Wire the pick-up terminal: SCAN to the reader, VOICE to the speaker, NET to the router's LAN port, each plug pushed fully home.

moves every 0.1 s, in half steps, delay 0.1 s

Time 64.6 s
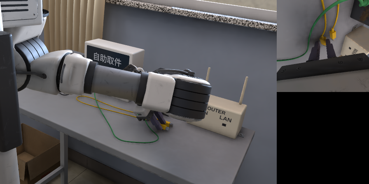C523 R533628479555582515543456579019e530558388

R500510500497500503495e500502504
Re499502503
R500506500498500501500
R500506500500500500496
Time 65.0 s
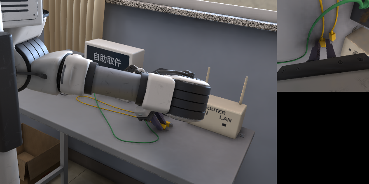C523 R533629479554583515543458580016e530559388

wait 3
R503506501
hold
hold
R503506501485500507500
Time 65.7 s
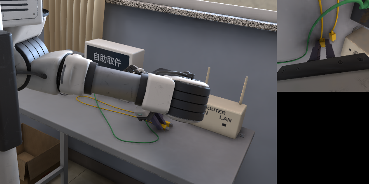C523 R533629479554583515543458580016e530559388

R503508503472500515500e502484547
R504510505463500519500
R504512505463500519500
R503512503463500519500
